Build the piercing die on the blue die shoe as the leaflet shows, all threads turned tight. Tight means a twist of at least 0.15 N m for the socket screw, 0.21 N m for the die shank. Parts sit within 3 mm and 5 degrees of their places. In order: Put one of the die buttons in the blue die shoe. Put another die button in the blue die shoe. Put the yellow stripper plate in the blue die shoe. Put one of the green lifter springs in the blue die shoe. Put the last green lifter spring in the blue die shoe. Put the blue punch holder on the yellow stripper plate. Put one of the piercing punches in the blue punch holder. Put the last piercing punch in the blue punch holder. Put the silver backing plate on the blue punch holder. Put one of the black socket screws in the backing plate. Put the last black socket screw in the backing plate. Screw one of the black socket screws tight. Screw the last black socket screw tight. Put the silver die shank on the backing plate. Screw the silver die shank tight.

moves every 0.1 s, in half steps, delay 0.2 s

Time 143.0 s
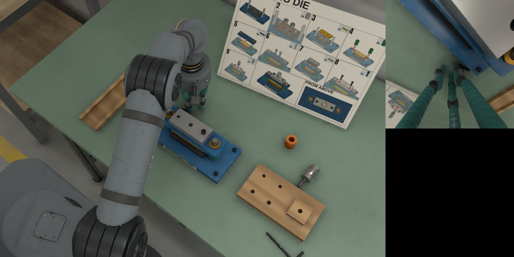C561 R490737402500600500434500425022e477637350

R494500521
R493502519
R495500518
R497500517
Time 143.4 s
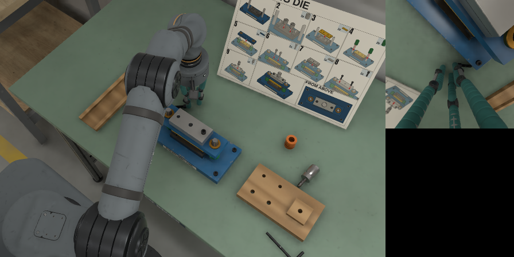C561 R489737406500600500434500425022e476639354

R498500511
hold
hold
R498500501500500500508
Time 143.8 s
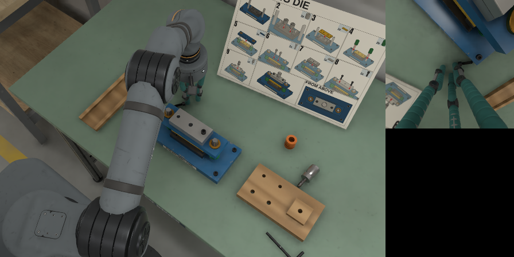C561 R488737409500600500434500425022e476640356

R498500501
hold
hold
R502496499
R504484499
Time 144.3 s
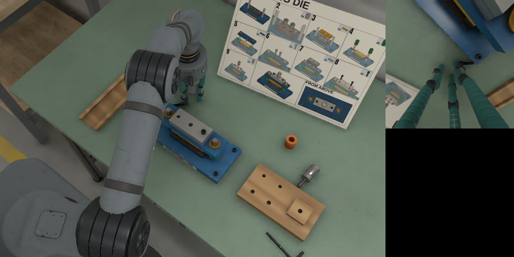C561 R488737409500600499434500425030e476640356

R506470501500498500500
R496460501500486500500
R486460500500472500500
R476472499500464500500
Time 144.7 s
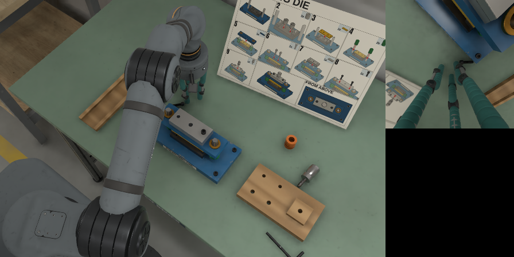C561 R489734409500600500435500424030e476638356

R473486499498462501500
R477494498498468501500
R486496500500478500500
R493498500500490500500
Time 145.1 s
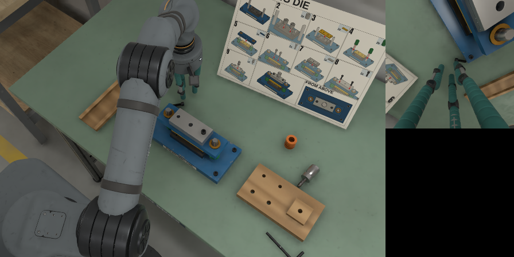C561 R484728409500600500455500411030e473633355

R497498499
hold
hold
hold
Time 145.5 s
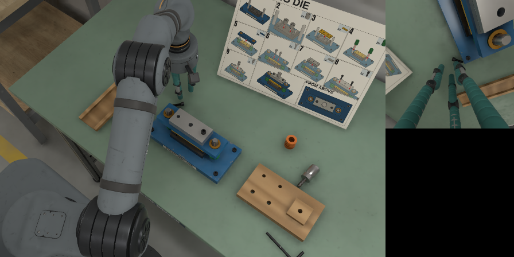C561 R482727409500600500465500407030e472632355

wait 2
R502514489500504500492
R504528478500506500500
R504538478500506500500
R503542483500506500500
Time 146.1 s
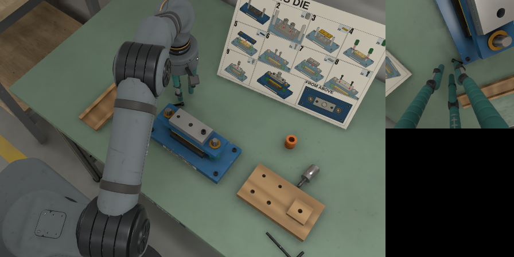C561 R482729407500600500463500407029e472632354

R502536492
R501524497
hold
R500502500
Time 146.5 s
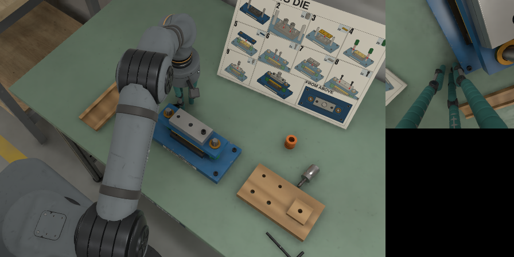C561 R483737404500600499460500409022e473636353

hold
hold
R500500500500500500477
hold
hold
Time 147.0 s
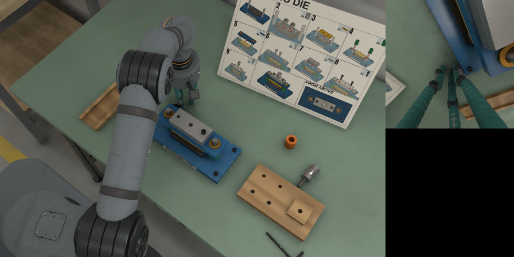C561 R483738404500600500460500409022e473636353

hold
hold
hold
hold
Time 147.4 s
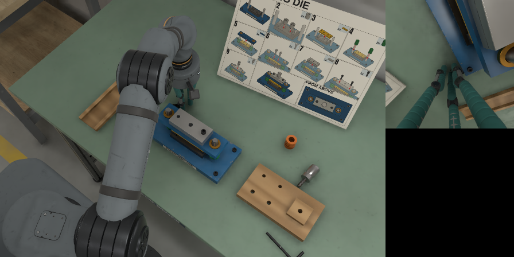C561 R483738404500600500460500409016e473636353

hold
R500490500
R500474500
R499448498501500497500
R499424496499500496500e487462477
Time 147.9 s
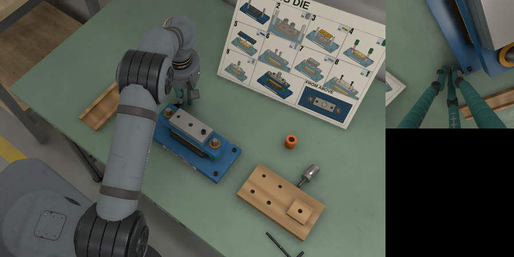C561 R483737404500600500460500409015e473636353

R500404493501500490500e482454473
R499394488502500484500e474442469
R498398482503498472500e457436461
R496414472504498456500e437446453
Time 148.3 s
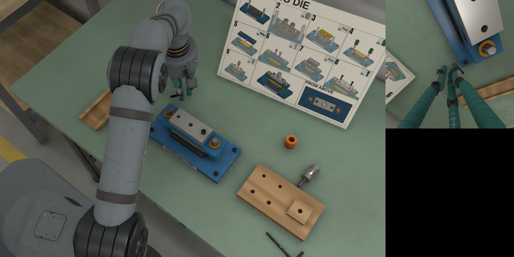C561 R483721404504600501460503408015e470627348

R496434465505498446500
R496454462507498442500
R497474463506498441500
R496486465506498441500e433494487
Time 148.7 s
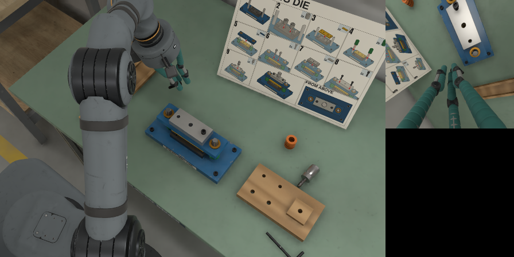C561 R482702398533594506465518408015e458615337

R494492466507496442500e440494507
R492496467507496442500e439506524
R491498465507498442500e432528543
R491500465509498441500e426546554
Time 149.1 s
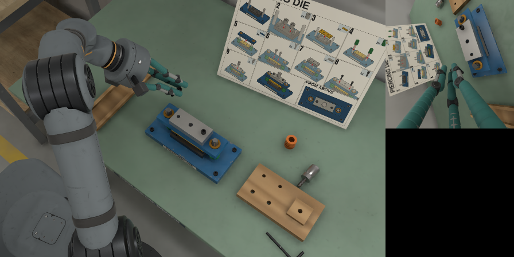C561 R482698390569571513479537409015e444613333

R492504467509498441500e421562562
R492504470508498447500e419576566
R492508474505498458500e430570557
R494514480503498469500e442564546
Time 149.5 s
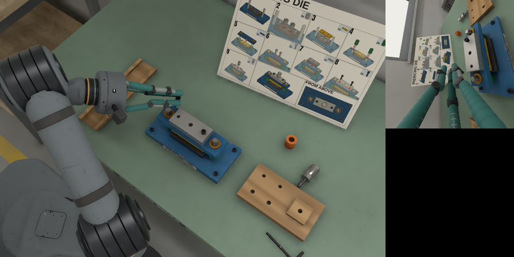C561 R480698382592535519500548412015e429621343

R497512485502500482500e462548530
hold
R501502497500500500500
hold
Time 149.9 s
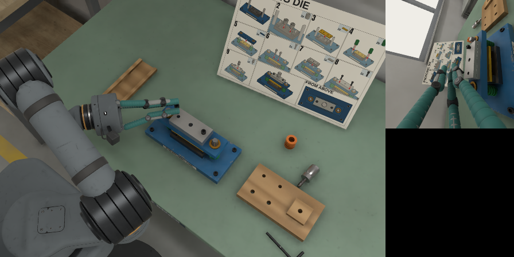C561 R479700378597510522514549414015e416635353

hold
hold
hold
hold
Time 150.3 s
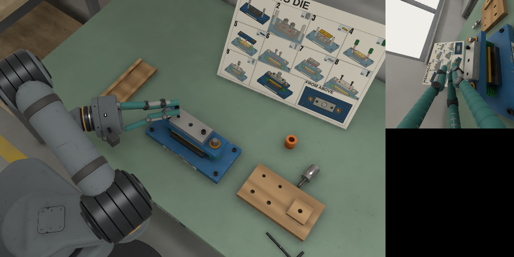C561 R479700377597510522514549414015e416635353

R500502500
R501506502
R501510502e493510512
R500512500e490508514
R498510501
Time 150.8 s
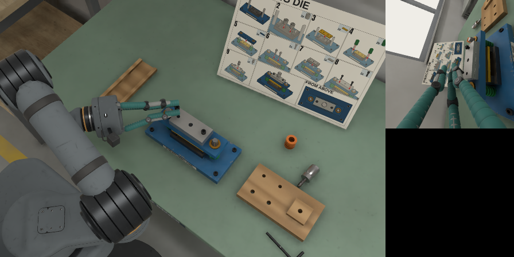C561 R479701378597510521514549414015e416636353

R500508500
R502510499
R500512500
R498510501
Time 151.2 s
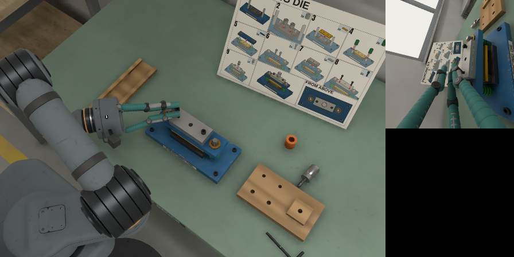C561 R479703378597510521514549414015e414637355

R498510501
R500510500
R500510500
R500510500
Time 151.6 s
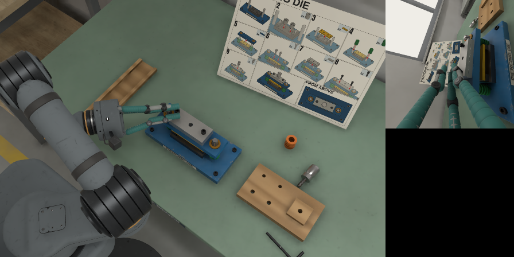C561 R479706378597510521514549414015e414640356

R500510500
R500510500
R500510500
R500508500
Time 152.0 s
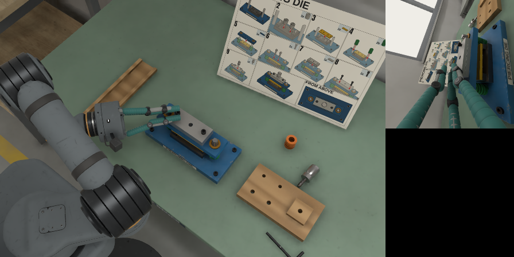C561 R479708378597510522514549414015e413642356

R500504500501500502500
hold
hold
hold
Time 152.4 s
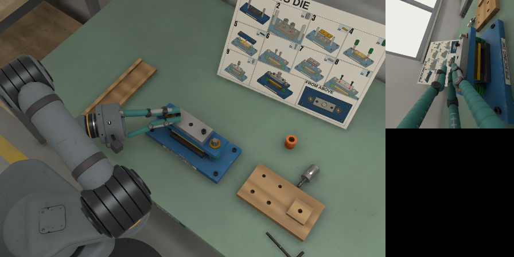C561 R479709377597510521514550414015e413643357

R499500503502500499510
R499500503502500499509
hold
hold
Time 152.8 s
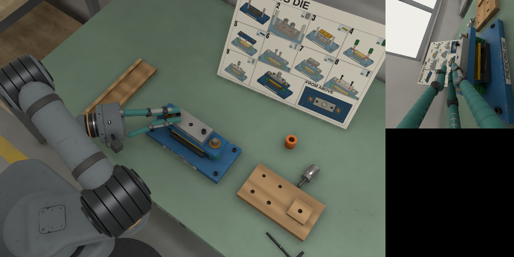C561 R479709378597510521513550414017e413643357

R497500499
R485498496
R471496493498500504500
R476490497496500519500e502444482
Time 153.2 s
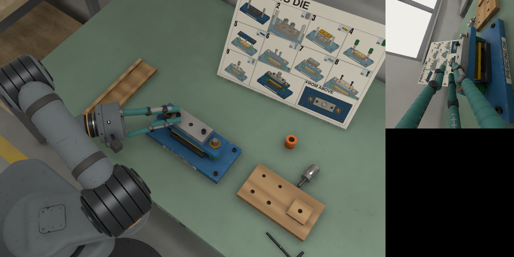C561 R479709378597510521514550415024e413643357

R496486498494502538500e542400472
R511486498492504549500
R513488501490504553500
R511488502491502554500
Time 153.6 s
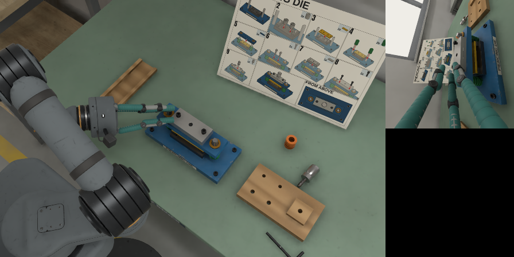C561 R475707377593529520504549413025e415632353

R509492503491502554500
R510496501491504554500
R511498502491504554500
R509500503492504553500
